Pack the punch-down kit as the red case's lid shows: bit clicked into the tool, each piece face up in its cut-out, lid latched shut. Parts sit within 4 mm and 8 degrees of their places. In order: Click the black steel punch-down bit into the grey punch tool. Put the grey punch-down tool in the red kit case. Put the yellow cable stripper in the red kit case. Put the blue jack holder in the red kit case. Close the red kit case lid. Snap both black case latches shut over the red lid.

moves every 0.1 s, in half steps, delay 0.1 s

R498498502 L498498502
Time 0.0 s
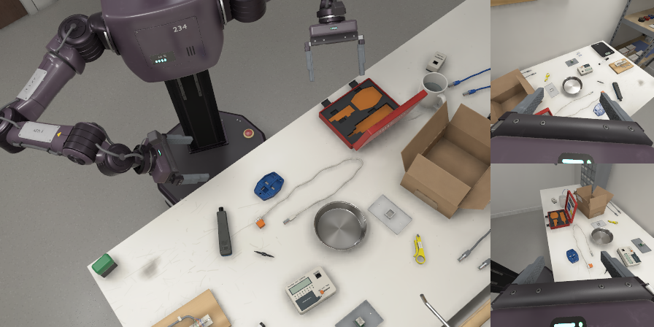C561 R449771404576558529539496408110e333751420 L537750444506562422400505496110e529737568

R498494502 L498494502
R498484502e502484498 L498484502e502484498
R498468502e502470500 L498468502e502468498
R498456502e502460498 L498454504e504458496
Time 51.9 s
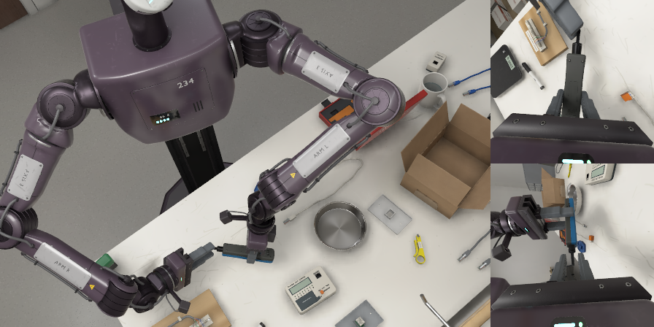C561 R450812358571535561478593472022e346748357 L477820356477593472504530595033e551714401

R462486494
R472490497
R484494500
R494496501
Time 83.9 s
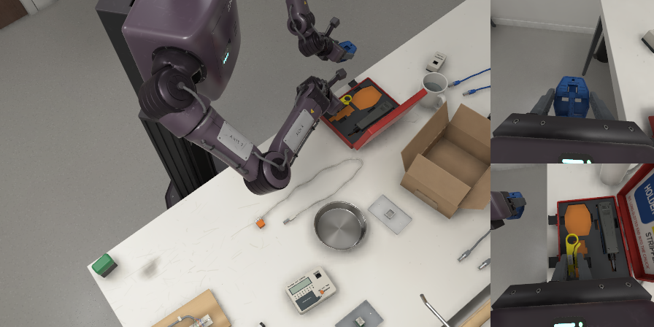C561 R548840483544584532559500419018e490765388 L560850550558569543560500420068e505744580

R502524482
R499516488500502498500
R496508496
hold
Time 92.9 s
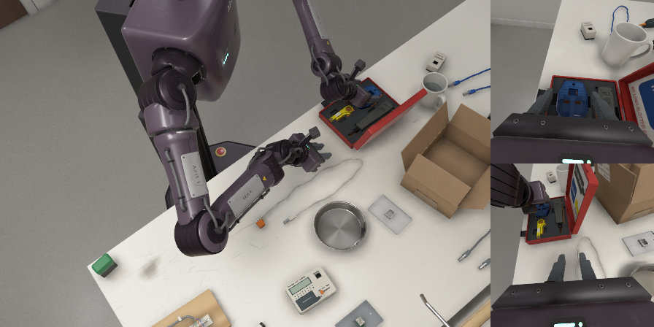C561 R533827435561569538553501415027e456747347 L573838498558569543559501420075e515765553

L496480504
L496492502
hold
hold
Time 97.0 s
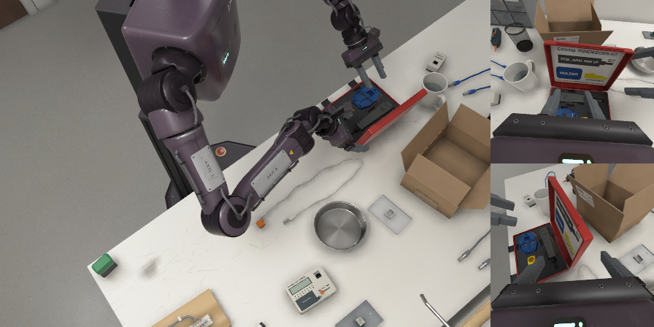C561 R557818445569569521529501404110e467763362 L575812484543571444420502440045e514724581

L496498498
R498500498
hold
R500500500
R509498507 L498500498
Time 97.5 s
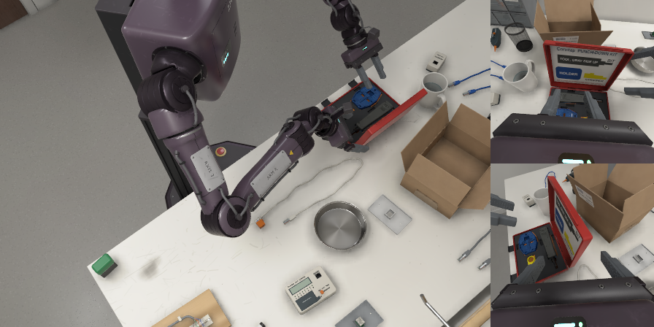C561 R557819445569569521529501404110e467763362 L574812484543571444420502440045e514724581

R521498514 L500500496500502500500
R530498521500502498500
R531496527
R511490533500500500500
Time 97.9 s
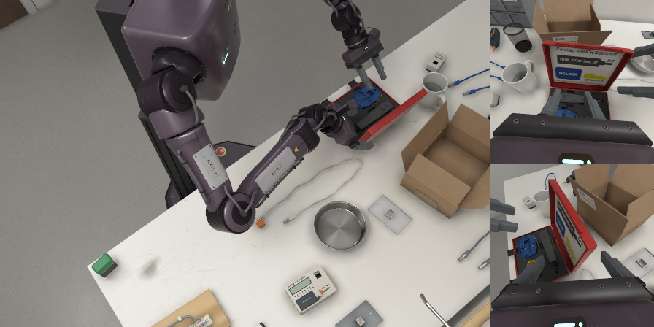C561 R563819449569569521528501404110e472765367 L575812483543571444419502441045e514724581

R488482537
R467476545
R458474554
R454480560 L494500503
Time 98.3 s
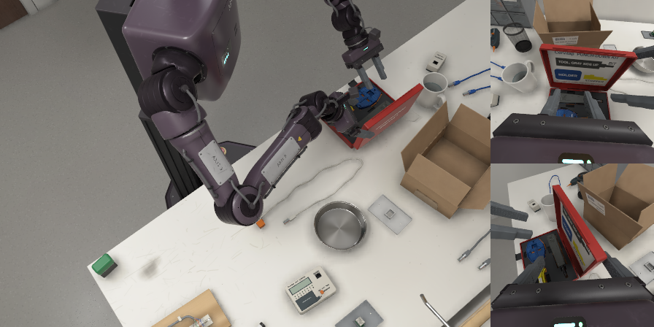C561 R560815458569569521528501404110e474767371 L575812483543571444419502441045e514724581

R451488561 L491504511
R451498563 L477518528
R453506562 L463534546
R456514556 L460548552
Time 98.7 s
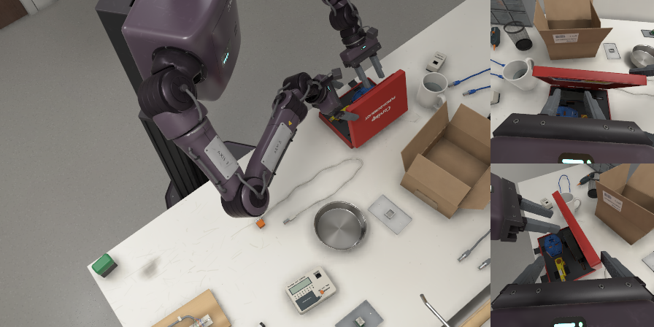C561 R550813472569569521528501404110e480767377 L571815488543571444419502441045e510724584

R461516544 L461558550
R469502511 L460568540
R478486478e486498478 L457574528
R492488461 L455576511
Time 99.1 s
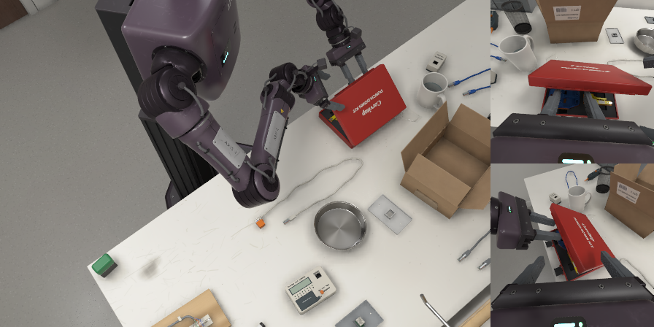C561 R542815478569569521528501404110e483766378 L563829498543571444419502441045e508727584

R504500458 L457572504e522534478
R510506459 L466558502
R513508455 L474542503
R515508455 L479528506
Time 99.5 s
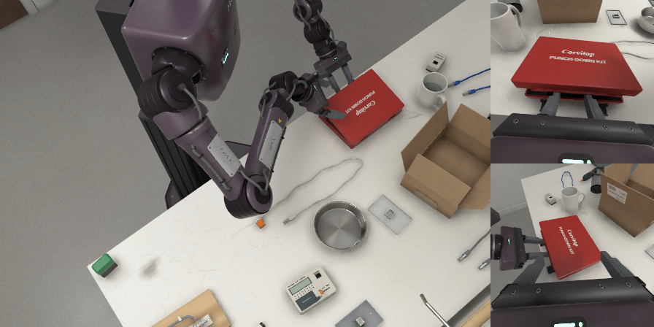C561 R544815469569569521528501404110e478765371 L555844500543571444419502441045e511734581

R516510459 L487516505
R520514466 L496510504
R525518474 L498506502
R528518487 L498504502
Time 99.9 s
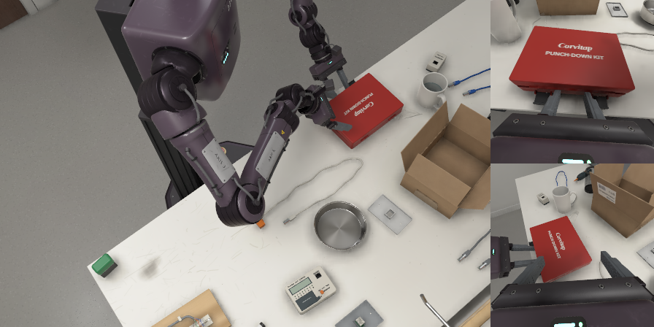C561 R548818461569569521528501404110e475764368 L553848501543571444419502441045e511735580

R529518495 L498502500
R526518501 L498502498
R526518503 L498502498
R526518503
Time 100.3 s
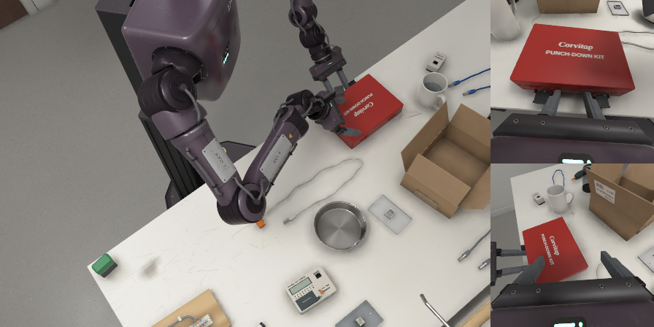C561 R555822460569569521528501404110e476765371 L553849501543571444419502441045e512736579

R526518503 L498500498
R526518505 L498502498
R526518505 L496502502502500500500
R526516505 L489500513508500503500
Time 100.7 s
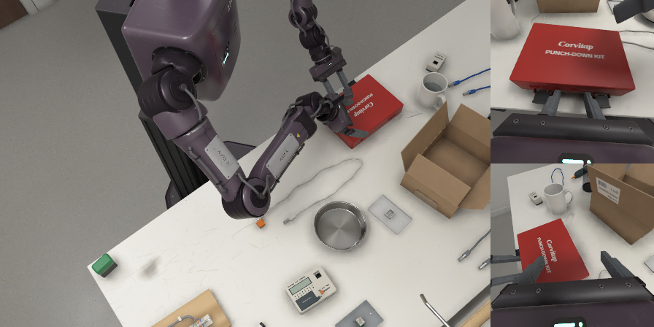C561 R561827461569569521528501404110e479766375 L553850501543571444419502441045e512736579

R524516502 L481498524513500509500
R516510502 L475498530521500514500
R508504501 L475498532524498517500
L484498520517498512500
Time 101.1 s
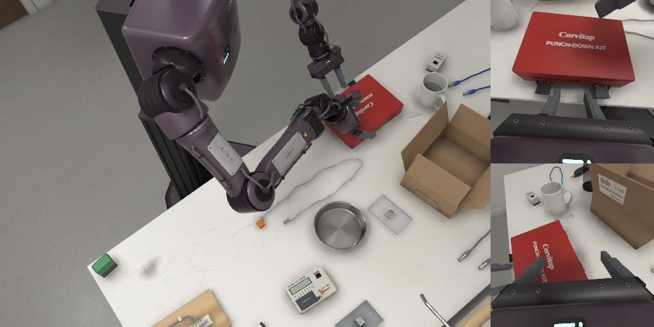C561 R566830462569569521528501404110e481767378 L549850506537580453419503441045e510732582

R498500498
hold
L498498498
hold
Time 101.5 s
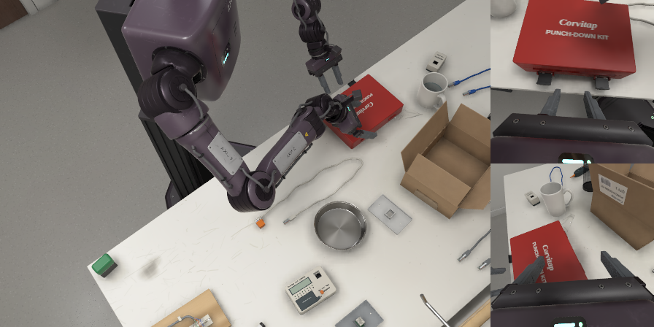C561 R567830462569569521528501404110e481767378 L548850508534584457420502441045e510731582

hold
hold
hold
hold
hold
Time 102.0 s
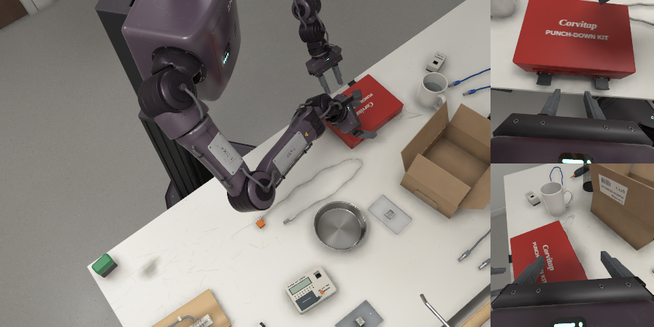C561 R567830462569569521528501404110e481767378 L547850508534584457420503441045e510731582

hold
hold
hold
hold
R500500498500500500460 L498498500504500502540
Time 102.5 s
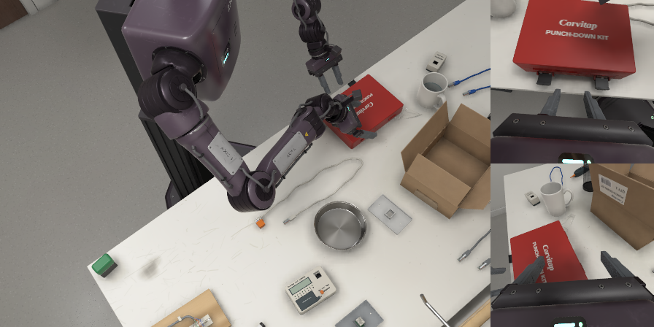C561 R567830462569569521528501404110e481767378 L547850508534584457420503441045e510731582

R506502499500500500460 L498500500507500507540
R512504499500500500460 L498502498513500509540
R516504500 L500504498517500512540
R522508498 L498504498519500514540
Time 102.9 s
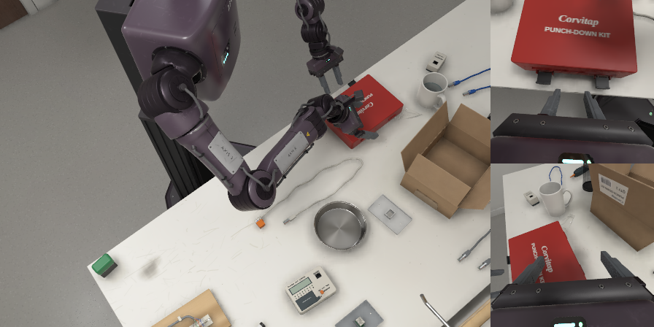C561 R569831462569569521528501404106e482767379 L547850508529588463419502441055e512731581

R528510497500500500460 L498502500521500514540
R532512497500500500460 L498502498521500514534
R532512497500498500460 L498502500521498514500
R532512497500498500460 L496502500521498514500
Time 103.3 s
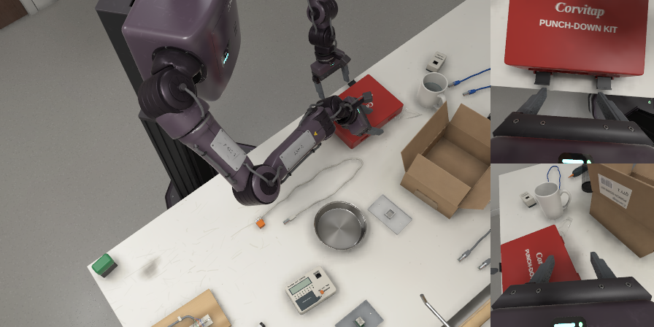C561 R576834462569569521528501404063e485767383 L547851508519595477419502441110e518732576

R532510497502500498464 L498502498521500514500
R526510497 L498502500519500514500
R521510496500500500500 L498500500515500512500
R512516499 L496498500511500507500
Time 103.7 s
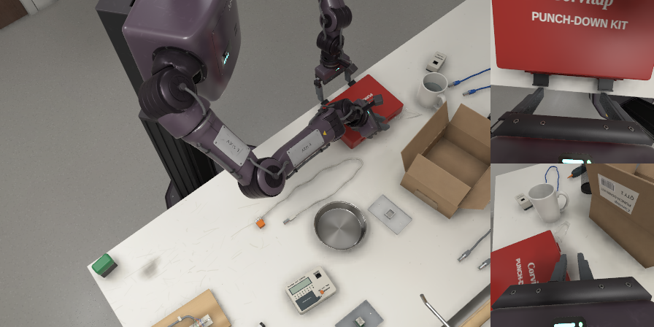C561 R583837462569569521528501404020e488767388 L548852508509599491420502441110e525734569

R504522502 L498498500510498505500
R498524504
R496520504 L498498498504500502500
R494514501
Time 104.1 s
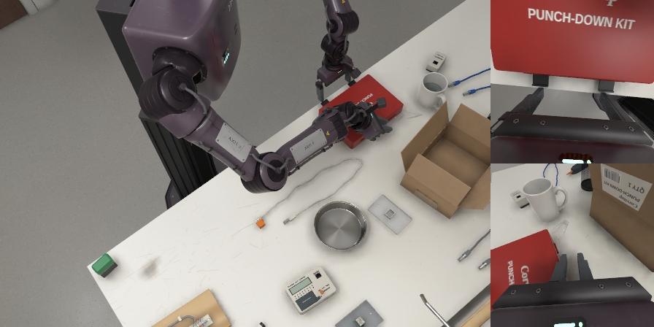C561 R584842462569569521529501404020e488768391 L547852508505600497420502440110e527735566

R494506503
hold
hold
hold
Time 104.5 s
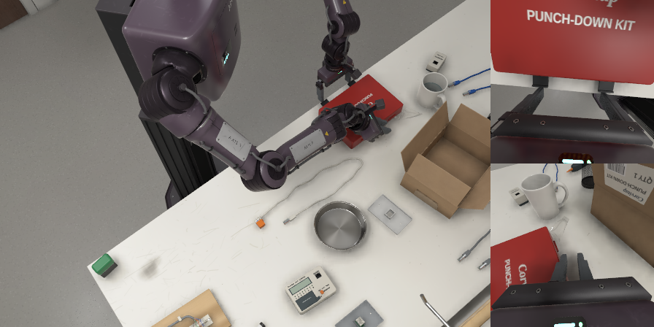C561 R584843463569569521528501404020e488768391 L547852508505600497420502440110e527735566

hold
L503500490
L508500483
L508498485
